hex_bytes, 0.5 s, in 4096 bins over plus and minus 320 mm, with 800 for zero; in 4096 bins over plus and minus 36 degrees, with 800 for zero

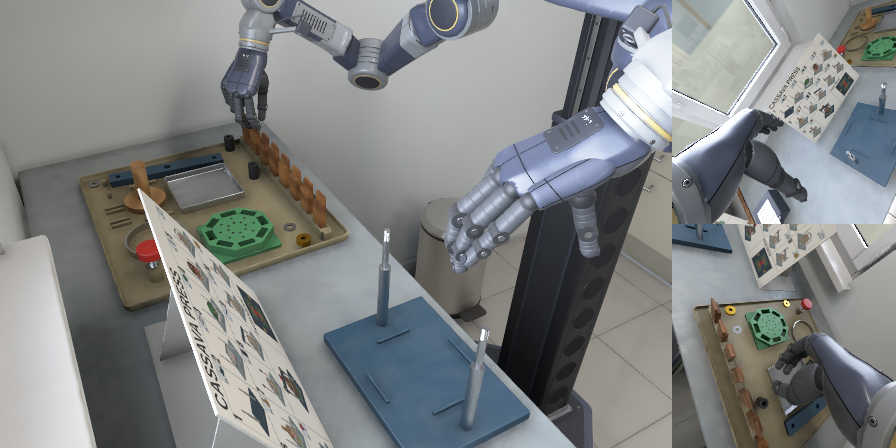R -163 545 1113, 7 99 15, -41 17 -89, 16, tips 15 31 125, 24 62 125, 6 62 126, -10 40 66, -21 39 59. L 167 332 424, 0 100 0, 100 0 -3, 96, tips 15 12 123, 21 -106 124, 4 -106 125, -13 -107 122, -28 -104 102. Base. Camera 725, 0 59 81, 100 1 0

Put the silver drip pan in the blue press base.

7F87FC805800800800D4F8008008008008008008008008008008008008008008008097F97FD80080080000080080080080080080080080080080080080080080080083260BAE6
